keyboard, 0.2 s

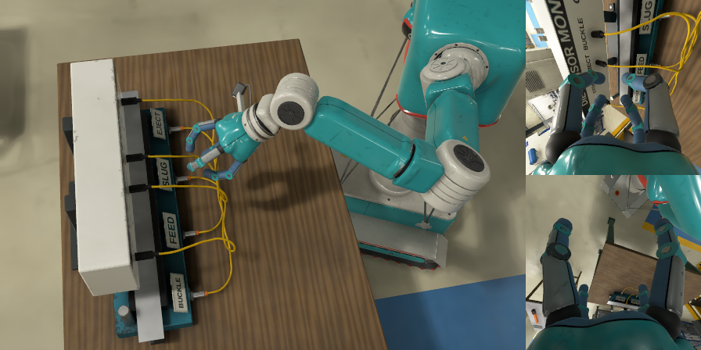R 270 793 1079, 0 100 0, -24 0 -97, 126, tips 0 -73 123, 72 0 123, 0 72 123, -72 0 123. L -58 885 537, -70 71 -8, 41 49 76, 36, tips 0 24 123, 24 0 123, 0 -25 123, -25 0 123. Camera 1131, 5 87 50, 100 -6 0

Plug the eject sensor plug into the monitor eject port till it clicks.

esc
